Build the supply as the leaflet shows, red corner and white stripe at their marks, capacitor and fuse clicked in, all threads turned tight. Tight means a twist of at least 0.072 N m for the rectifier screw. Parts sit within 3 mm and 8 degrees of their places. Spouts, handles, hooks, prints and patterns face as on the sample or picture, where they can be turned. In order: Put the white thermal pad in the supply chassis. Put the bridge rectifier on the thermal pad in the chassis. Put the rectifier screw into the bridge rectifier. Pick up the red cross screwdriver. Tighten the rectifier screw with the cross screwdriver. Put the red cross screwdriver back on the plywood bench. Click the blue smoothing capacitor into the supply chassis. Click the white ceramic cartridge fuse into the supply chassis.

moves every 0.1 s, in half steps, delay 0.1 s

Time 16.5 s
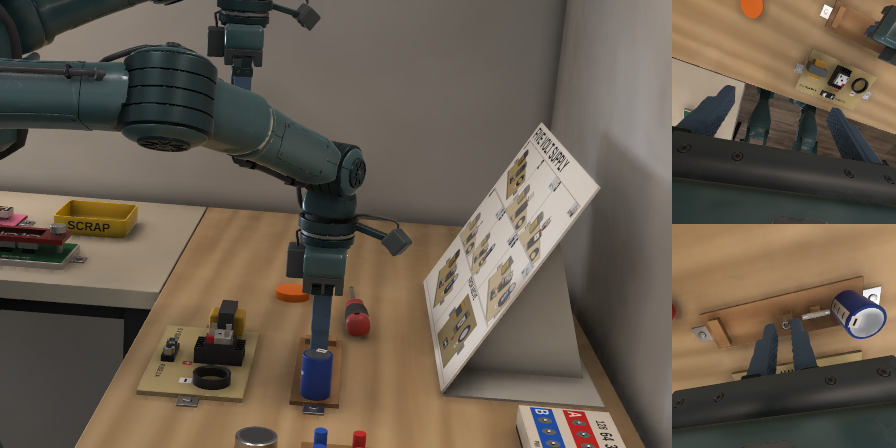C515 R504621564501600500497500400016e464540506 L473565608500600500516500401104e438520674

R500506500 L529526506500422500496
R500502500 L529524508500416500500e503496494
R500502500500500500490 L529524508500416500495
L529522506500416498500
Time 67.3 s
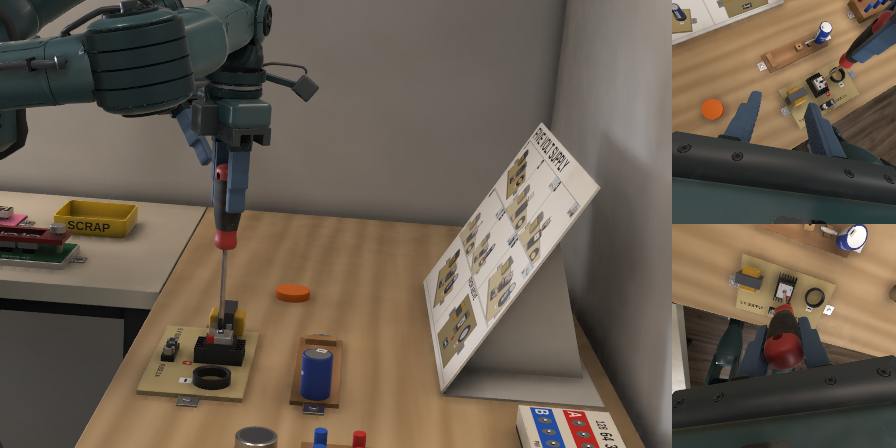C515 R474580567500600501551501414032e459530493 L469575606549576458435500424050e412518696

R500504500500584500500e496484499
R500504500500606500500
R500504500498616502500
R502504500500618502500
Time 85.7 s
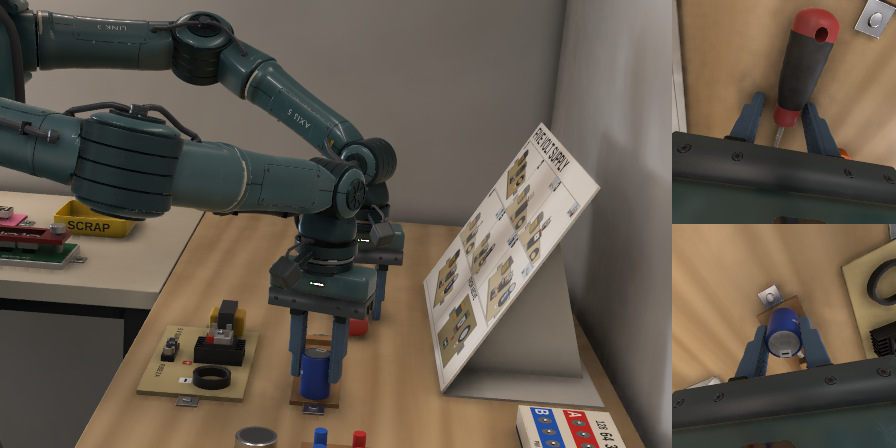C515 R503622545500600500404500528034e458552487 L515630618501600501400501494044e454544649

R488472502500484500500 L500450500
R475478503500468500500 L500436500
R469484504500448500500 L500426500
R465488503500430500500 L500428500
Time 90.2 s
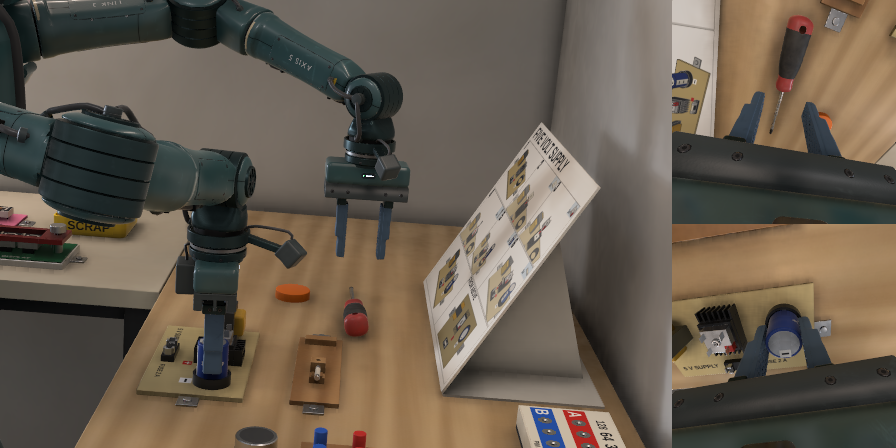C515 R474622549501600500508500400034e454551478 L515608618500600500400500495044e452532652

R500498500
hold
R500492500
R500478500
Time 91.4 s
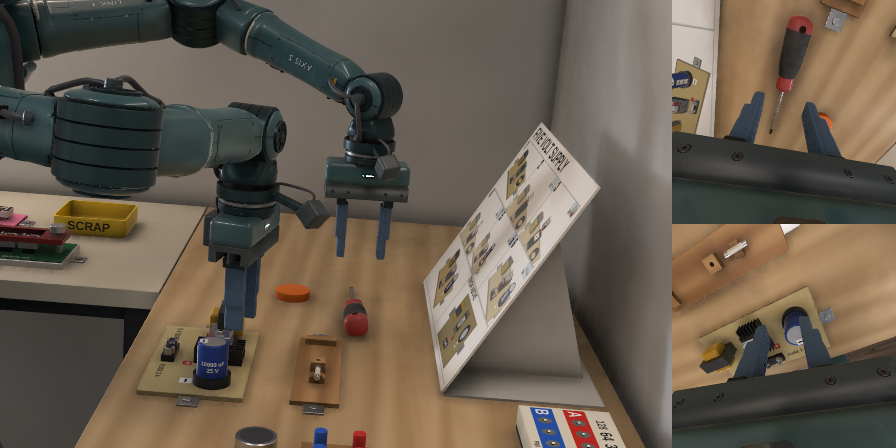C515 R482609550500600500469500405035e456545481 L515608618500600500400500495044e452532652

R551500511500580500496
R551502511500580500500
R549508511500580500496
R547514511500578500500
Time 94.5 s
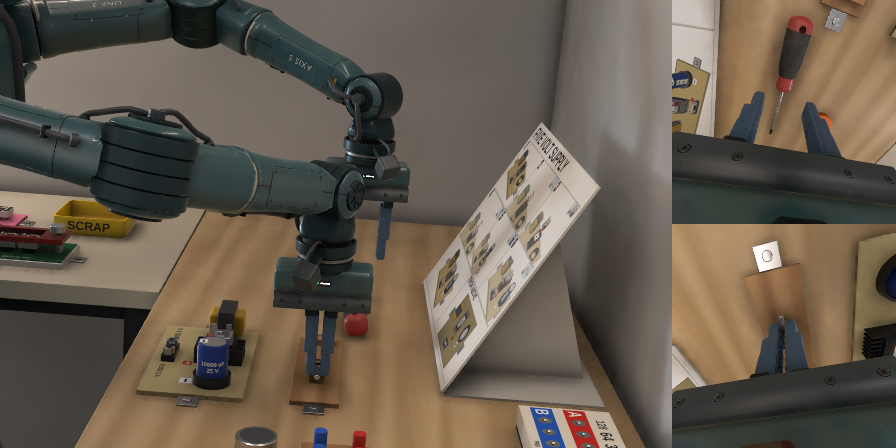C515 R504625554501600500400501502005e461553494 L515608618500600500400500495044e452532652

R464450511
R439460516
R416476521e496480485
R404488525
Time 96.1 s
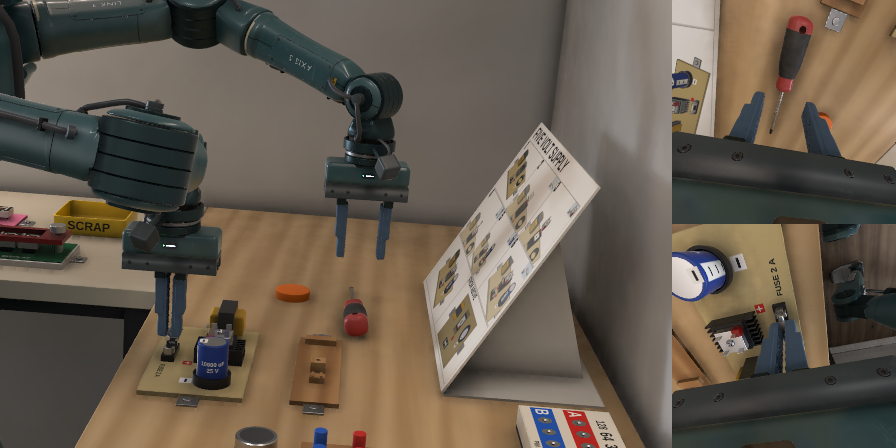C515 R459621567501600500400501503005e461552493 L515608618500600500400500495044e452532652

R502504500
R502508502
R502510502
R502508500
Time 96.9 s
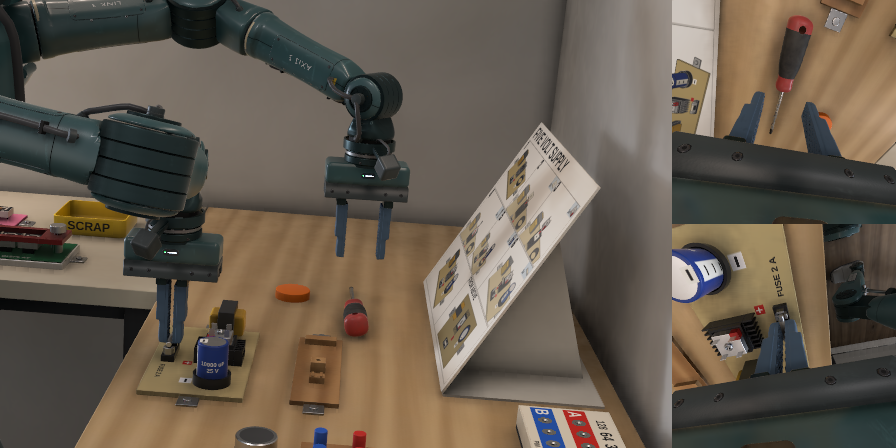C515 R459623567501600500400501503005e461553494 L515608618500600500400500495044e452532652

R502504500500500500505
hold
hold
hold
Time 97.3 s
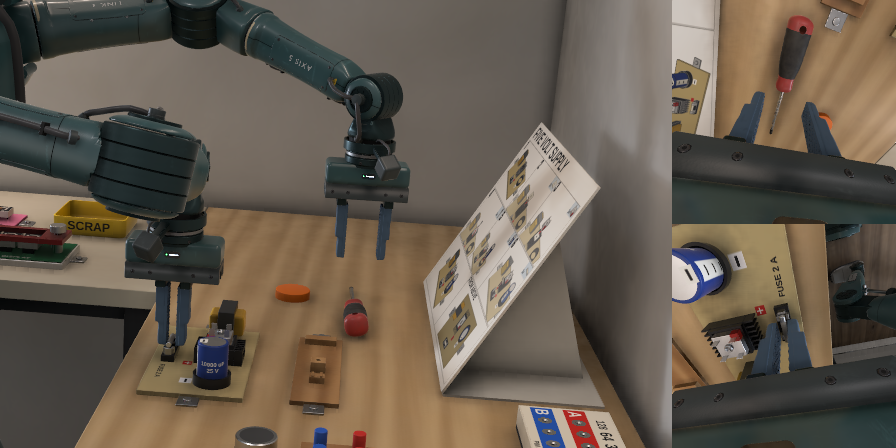C515 R460624567500600500400500503010e461553494 L515608618500600500400500495044e452532652

hold
R500492500
R500486500
R500486498
R500492498
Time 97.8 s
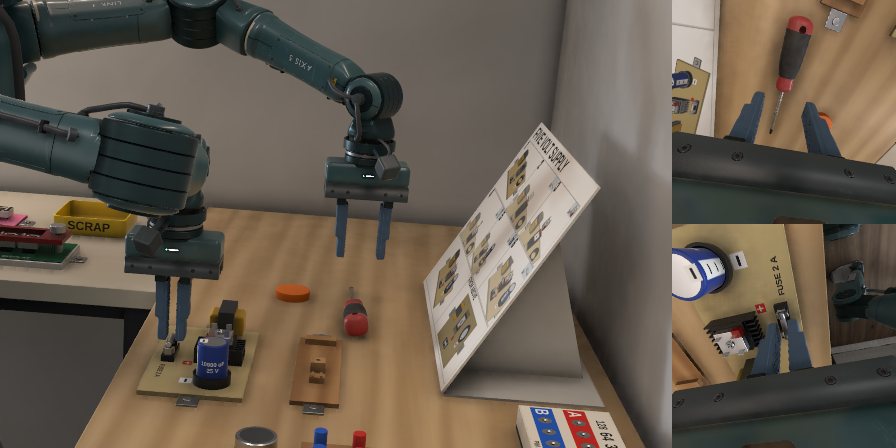C515 R459622567500600500400500502010e461552494 L515608618500600500400500495044e452532652

hold
hold
R500500500500500500490
hold
hold
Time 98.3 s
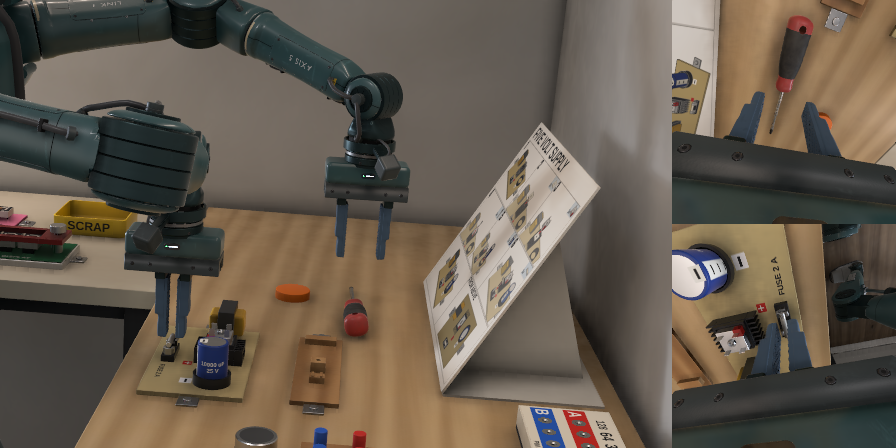C515 R459621567500600500400500502007e461552493 L515608618500600500400500495044e452532652

hold
hold
R500506500
R500512500
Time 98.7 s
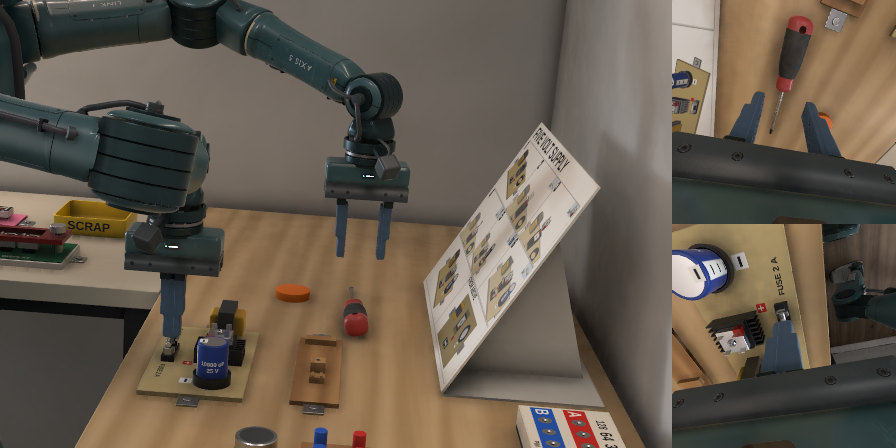C515 R459621567500600500400500502000e461552493 L515608618500600500400500495044e452532652

R500514502
R500514502
R500518500
R500522500
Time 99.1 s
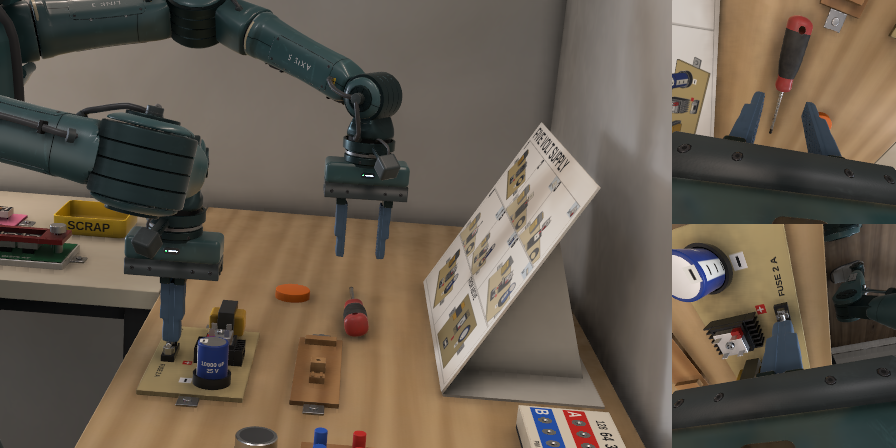C515 R459623567501600500400501502000e461553493 L515607618500600500400500495044e452532652

R500526500e501504506
R500526500e501504506
R500528500e499514504
hold
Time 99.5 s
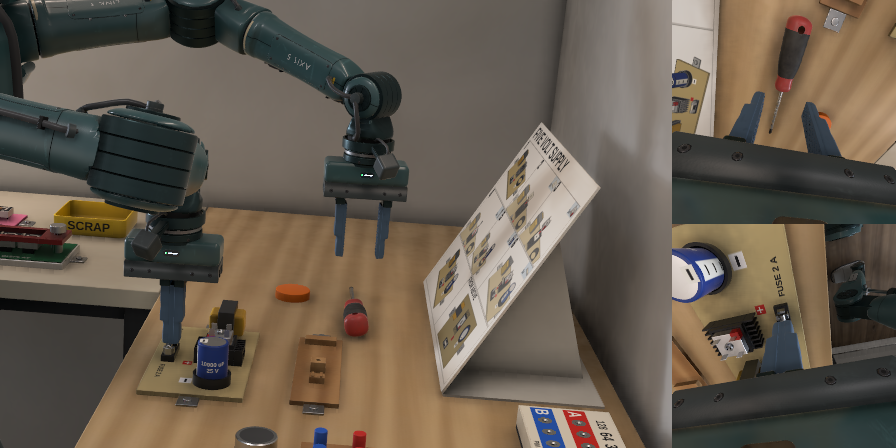C515 R459623567501600500400501502000e461552494 L515607618500600500400500495044e452532652

hold
hold
R500512500
R500492500500500502519
R500466500
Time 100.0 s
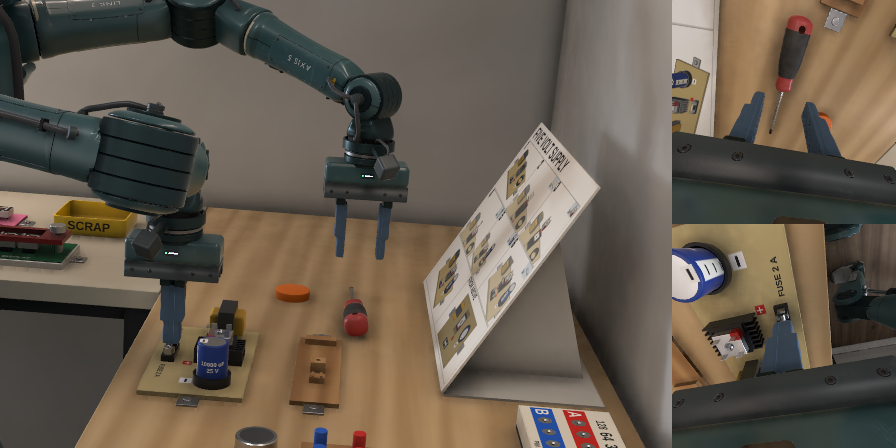C515 R459623567501600500400501502000e461552494 L515608618500600500400500495044e452532652

R500440500500500500540
R500432500
R500434498500500500540
R500436498500500500534
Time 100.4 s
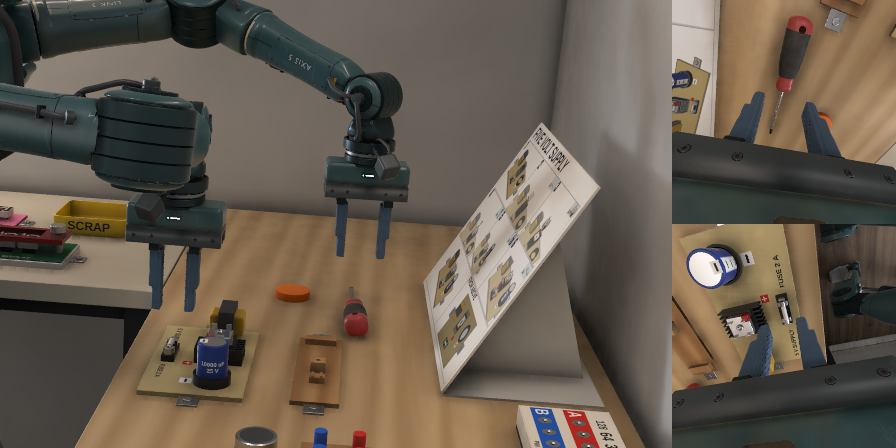C515 R459611567500600500400500502033e461547493 L515607618500600500400500495044e452532652

R500436500500500500533
R500446500
R500460500
R500480500
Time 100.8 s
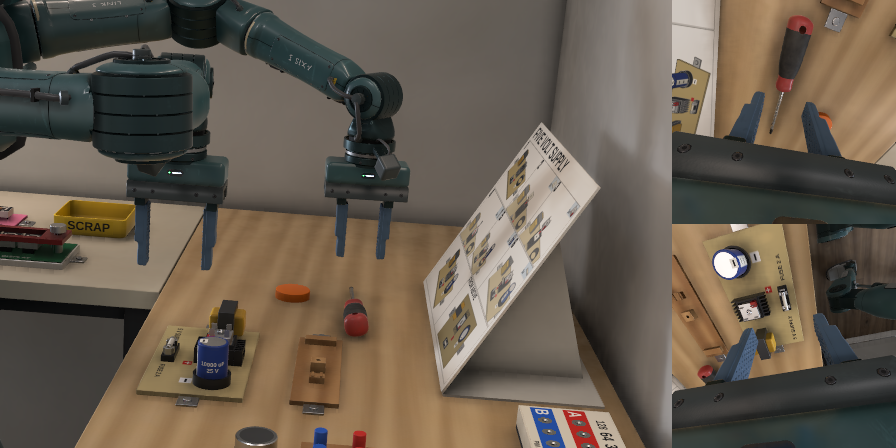C515 R459598567500600500400500503069e460540492 L515608618500600500400500495044e452532652

hold
hold
hold
hold
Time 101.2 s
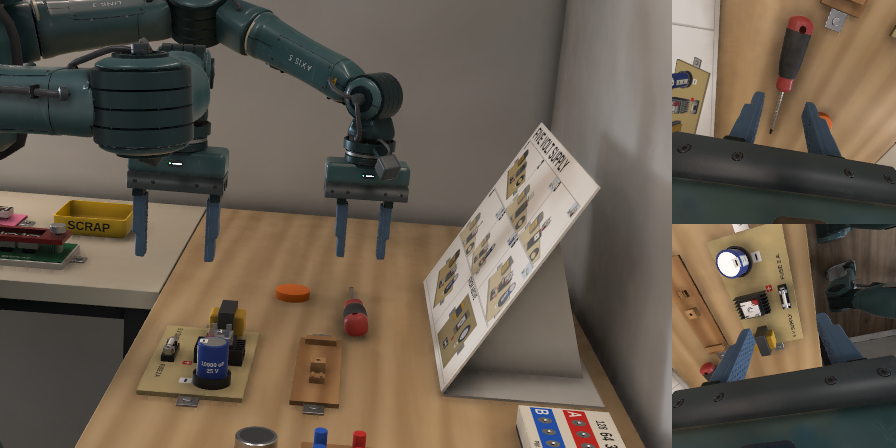C515 R459596567500600500400500503070e460539492 L515608618500600500400500495044e452532652

hold
R500500500
hold
hold
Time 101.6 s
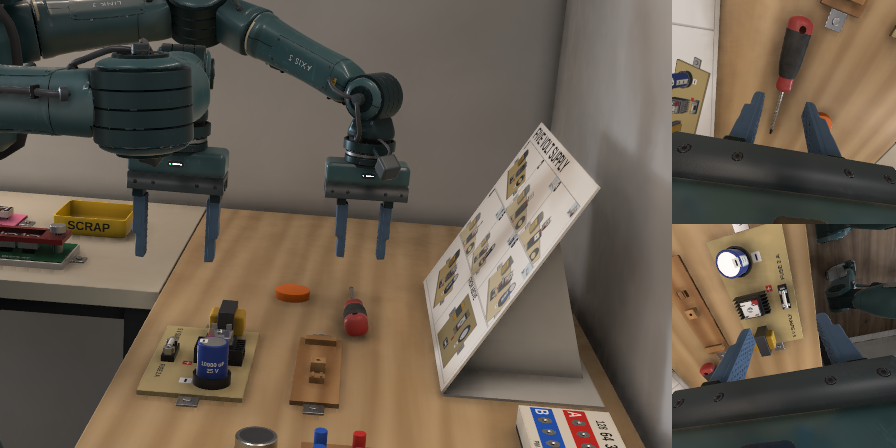C515 R459596567500600500400500503070e460539492 L515608618500600500400500495044e452532652

done
